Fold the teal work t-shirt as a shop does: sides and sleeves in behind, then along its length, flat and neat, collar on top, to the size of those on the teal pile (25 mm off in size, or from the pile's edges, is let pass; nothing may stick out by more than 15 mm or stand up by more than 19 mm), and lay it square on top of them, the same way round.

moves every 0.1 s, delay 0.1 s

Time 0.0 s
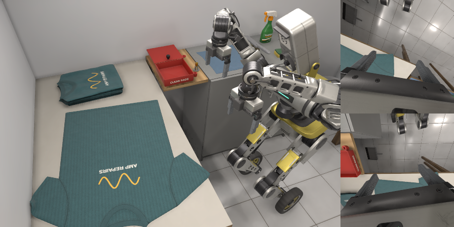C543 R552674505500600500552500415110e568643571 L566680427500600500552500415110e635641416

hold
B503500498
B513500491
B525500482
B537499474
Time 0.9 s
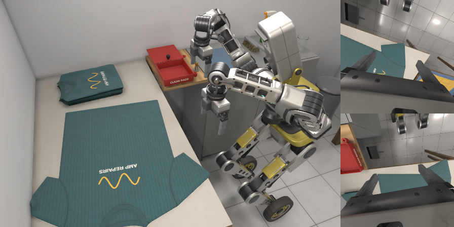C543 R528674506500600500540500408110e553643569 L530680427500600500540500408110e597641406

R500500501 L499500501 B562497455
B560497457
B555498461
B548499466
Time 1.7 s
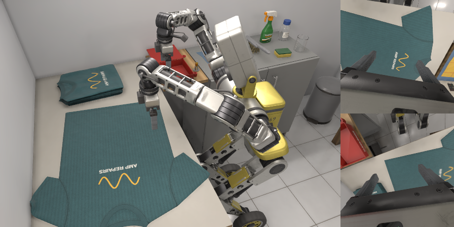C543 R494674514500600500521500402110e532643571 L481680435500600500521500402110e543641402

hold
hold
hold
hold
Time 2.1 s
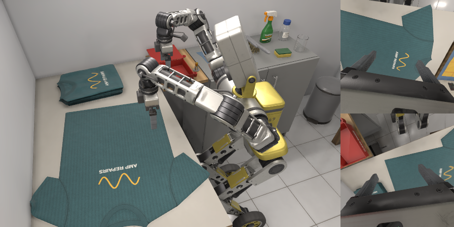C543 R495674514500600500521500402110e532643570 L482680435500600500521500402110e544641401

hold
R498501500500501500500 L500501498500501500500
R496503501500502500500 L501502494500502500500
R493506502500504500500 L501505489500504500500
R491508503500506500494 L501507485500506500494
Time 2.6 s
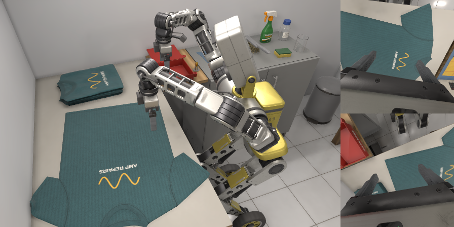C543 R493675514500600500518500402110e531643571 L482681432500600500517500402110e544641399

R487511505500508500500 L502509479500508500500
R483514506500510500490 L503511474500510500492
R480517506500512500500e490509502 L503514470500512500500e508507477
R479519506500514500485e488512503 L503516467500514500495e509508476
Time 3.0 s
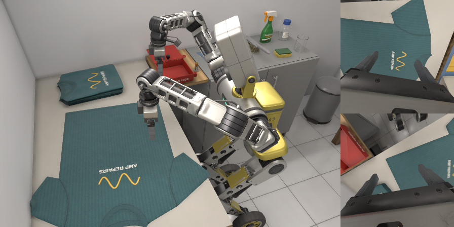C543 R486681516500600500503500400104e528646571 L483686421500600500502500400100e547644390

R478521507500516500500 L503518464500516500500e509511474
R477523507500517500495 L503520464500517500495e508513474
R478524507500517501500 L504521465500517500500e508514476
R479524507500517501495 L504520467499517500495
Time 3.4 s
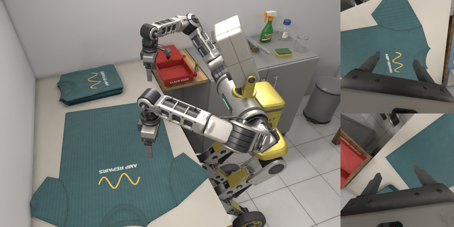C543 R476691520500600500477500403090e524650572 L484694406500600500477500403090e551650378

R480524506500517500500e488513501 L503521469499517500500
R481524506500517500495e487514502 L502521471500517500495
R483524506500517500500 L502522473500517500500
R484524505500517500495 L503522475500517500495
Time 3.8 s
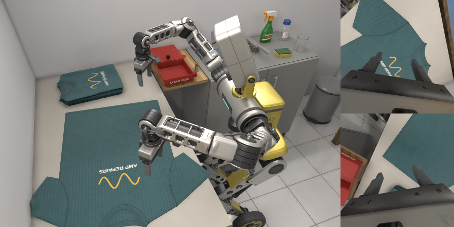C543 R468702522500600500453500412080e519655572 L486704393500600500452500412080e554657370

R485525504500516500500e490514501 L503523477500517500500
R486525504500516501495e489518503 L502522479500516500495
R488525504500517501500e491516503 L502523481499516500500
R489525504500517500495e492513501 L501523482499517500495
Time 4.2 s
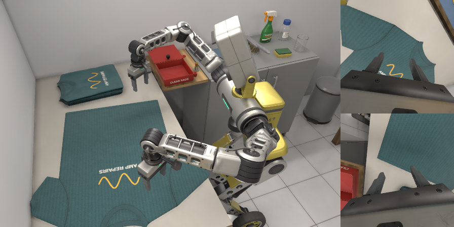C543 R462713524500600500432500427070e515661573 L487714383500600500432500427070e556663364

R490526503500517500500e493511500 L501524484500517500500
R491526503500517500495e493512501 L501524486500517500495
R493525503500517500500e494512501 L502525488500517500500
R494526502500517500495 L501525490500517500495
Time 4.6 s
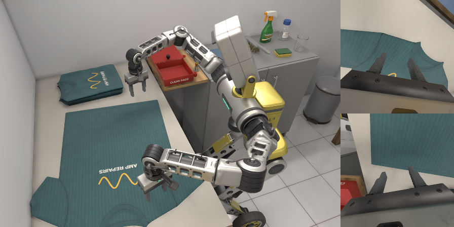C543 R458724526500600500415500448060e512666573 L487725377500600500415500448060e557669360

R495525501500516500500 L501524492500516500500
R496523501500514500497e495514503 L501522495500515500497
R498520501500512501500 L500520497500513500500
R499518501500511500500 L500517498500511500500
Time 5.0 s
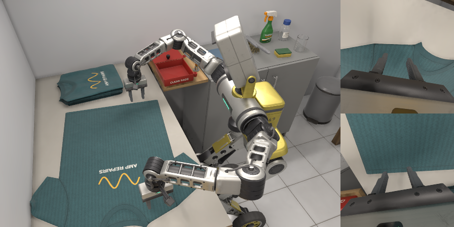C543 R456735526500600500405500468052e510672574 L487735374500600500405500469052e557674358

R499513500500509500500 L500514498500508500500
R499510500500507500500 L500511499500506500500
R500507500500504500500 L500507500500505500500
R500504500500502500497 L500504500500503500497e500498501
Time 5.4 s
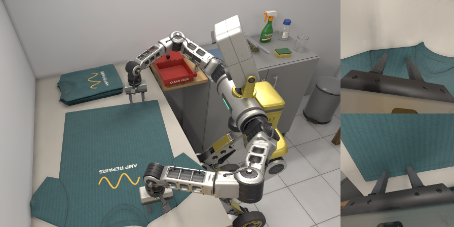C543 R456740526500600500402500479052e509673573 L487740374500600500402500479052e557676358

R500502500500501500500
hold
hold
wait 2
R500504500 L500504500
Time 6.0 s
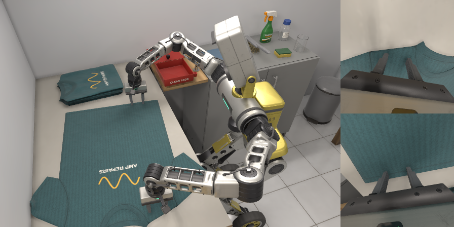C543 R456740526500600500402500479049e509673573 L487740374500600500402500480049e557675358

R500507500 L500507500
R500507500 L500507500
R500505500 L500505500
R500504500 L500504500
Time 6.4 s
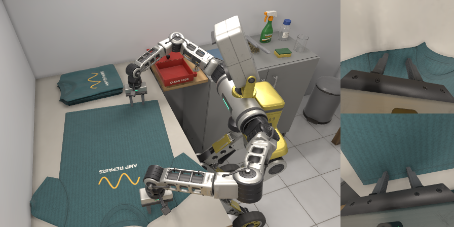C543 R456743526500600500402500479049e508674573 L487743374500600500402500480049e557676358

R500503500 L500503500
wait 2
L500501500
R500501500500500500495 L500501500500500500495
hold
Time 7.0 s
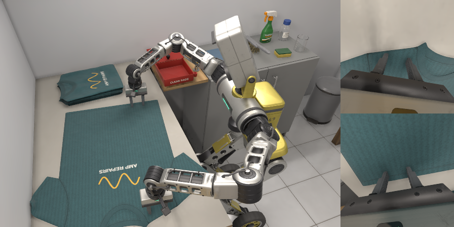C543 R456743526500600500402500479049e508675573 L487743374500600500402500480049e557676358

hold
hold
R500502500500500500493 L500501500500500500493
hold
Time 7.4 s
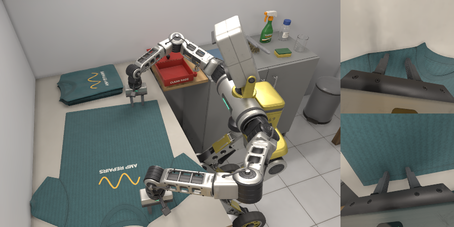C543 R455743526500600500402500479037e508675573 L487743374500600500402500480037e557676358

hold
R500501500500500500490 L500501500500500500490
R501501500500500500490 L500501500500500500490
R500502500500500500503 L500501500500500500504
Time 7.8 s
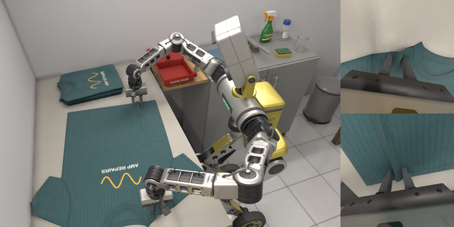C543 R456743526500600500402500479027e508675573 L487744374500600500402500480027e557676358

hold
R500501500500500500490 L500501500500500499490
R500501500500500500490 L500501500500500499490
R500502500500500500490
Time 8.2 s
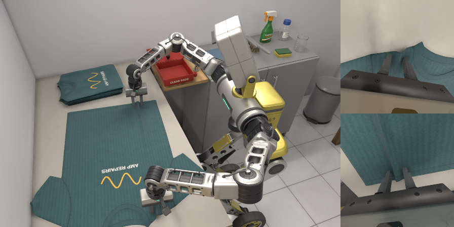C543 R456743526500600500402500479021e508675574 L487743374500600500402500480021e557676358

R500502500500500500504 L500501500500500500503
R500501501500500499496 L500501500500500500495
hold
R500502500
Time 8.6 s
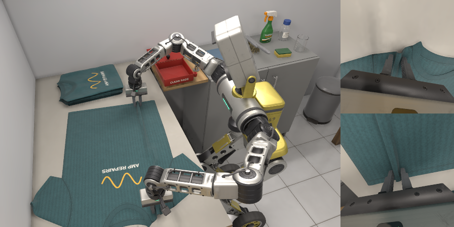C543 R455743526500600500402500479017e508675573 L487743374500600500402500480017e557676358

hold
R500501500500500500494 L500502499500500500494
hold
L500501500
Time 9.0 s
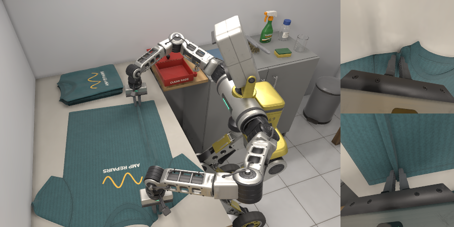C543 R456743526500600500402500479011e508675573 L487744374500600500402500480011e557676358

R500502500500500500494 L500501500499500500495
R500502500500500500494 L500501500499500500495
hold
hold
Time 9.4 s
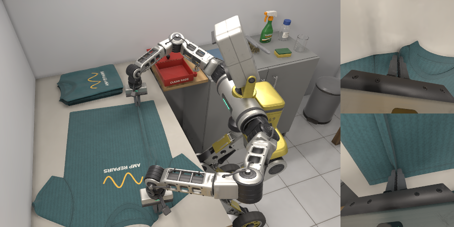C543 R456743526500600500402500479004e508675573 L487743374500600500402500480004e557676358

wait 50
R500500500 L499500499
R499498500500500501500 L499498499500500501500
R497495500500500502500 L497495500500500502500
R496491499500500503500 L496491499500500502500
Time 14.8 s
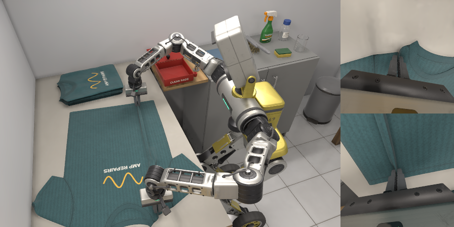C543 R455742526499600500402499479004e509675574 L487742374498600500402498480004e557676358

R495487499499500503500 L494487499499500503500
R493484499499500504500 L493484499499500504500
R491480499499500505500 L492480498499500505500
R490477498499500506500 L490477497499500506500
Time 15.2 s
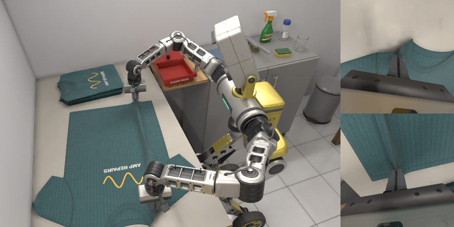C543 R452735526493600498402492479004e510672574 L484736373493600499402493480004e558674358

R488473497499500507500e504489499 L488473497498500507500e503489503
R486471497498500507500e504487497 L486470497498500508500
R484469497498500508500e503489497 L484469496498500508500
R483468497499500508500 L483468496498500508500
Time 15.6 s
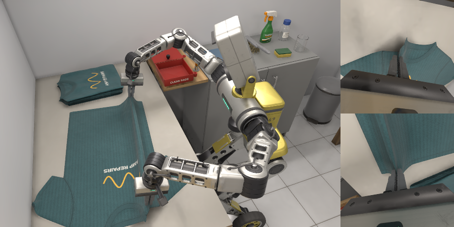C543 R446723524482598496404481480004e511668573 L478723372481598496404481480004e559670359

R482467496499500508500 L482467496498500508500
R481466496498500508500 L482467496498500508500
R480466496498500508500 L481466495498500508500
R480465496498500508500 L480465495498500508500e492488510
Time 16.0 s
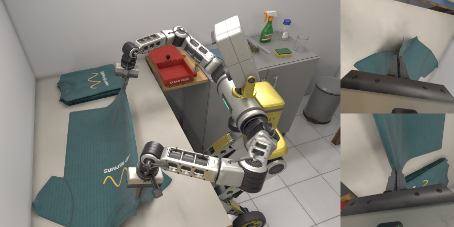C543 R438708523470595494407469480004e511664570 L470708370470595494407469481004e557666362

R479465496498500508500 L479465495498500508500e491487512
R479466496499500508500 L478465495498500508500e489489512
R480468495499500507500 L479469496499500507500e488492512
R481471496499500507500 L482472496499500506500e489493512
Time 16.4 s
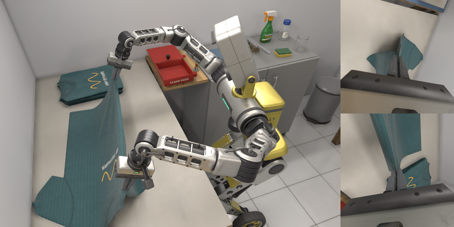C543 R429693521460591491411459481004e509660564 L460693368459591492411458482004e552661367

R483475497499501506500 L484475496499500505500e490494512
R485478497499501505500 L486478497498500505500
R488483497499500504500 L488483497499500504500
R491487498499500503500 L490487498499500503500
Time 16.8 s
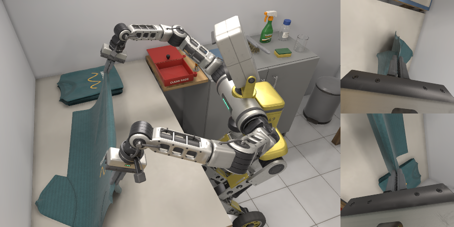C543 R422683519453588490414452482004e508658558 L454683367453588491414452482004e548659372

R494491499499500502500 L494491498499500502500
R496494499500500502500 L497494499
L498497499500500501500
L499499500
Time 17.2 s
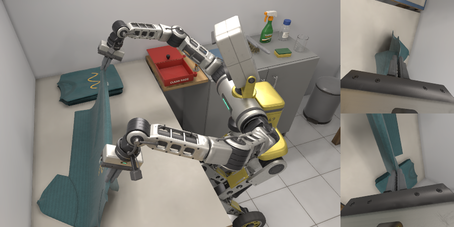C543 R420680519451587490415450482004e507657556 L452680366451587490415450483004e546659374

hold
hold
hold
hold
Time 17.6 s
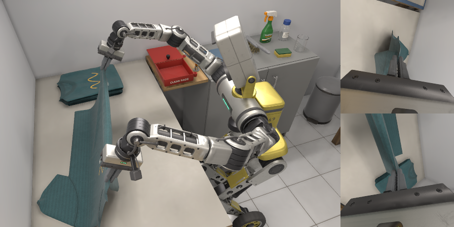C543 R420680519451586490415450482004e507657556 L452680366451587490415450483004e546659374

hold
L501500500
hold
hold
hold
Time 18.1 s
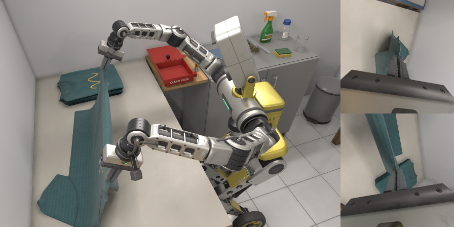C543 R420680519451586490415450483004e507657556 L452680366451587490415450483004e546659374

hold
hold
R501501501 L501501500
R503503501 L503503500
R505507502 L506507501
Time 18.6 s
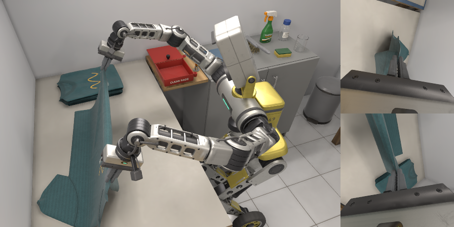C543 R421681519451586490415450483004e508657557 L453681366451587490415450483004e547659373

R508510502 L508510501
R512513502 L511513502
R515516503 L516516503
R519518505 L520518504
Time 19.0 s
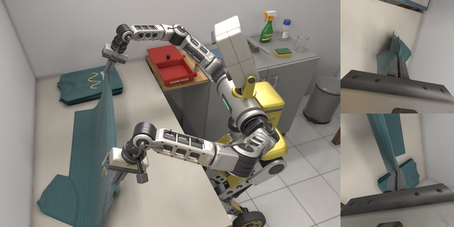C543 R426687520451586490415450483004e510659564 L458687367451587490415450483004e553661367

R522519505e513503523 L521518505e523504484
R523519505 L522519505e523504486
R522520505 L523520504
R521521505 L522521504
